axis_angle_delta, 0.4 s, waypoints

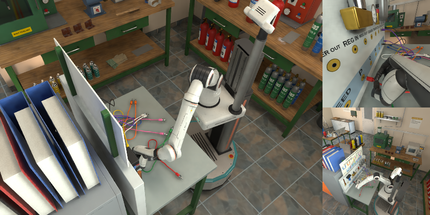R 707 270 66, 63 14 -77, 22 -97 0, 0, tips 23 56 154, 26 73 158, 9 64 89, -14 61 79, -31 59 72. Base. Camera 831 953 1409, -26 -58 -77, -92 39 1

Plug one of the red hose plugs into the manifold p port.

position: 0.1 0.0 0.0; rotation: -0.66 0.73 0.20 0.1; gripper: 0.0; thumb: 0.4 2.0 -1.0; index: 0.5 -2.1 -1.5; middle: 0.0 0.0 0.0; ring: 0.0 0.0 0.0; little: 0.1 0.0 0.0
base: 0.0 0.0 0.0
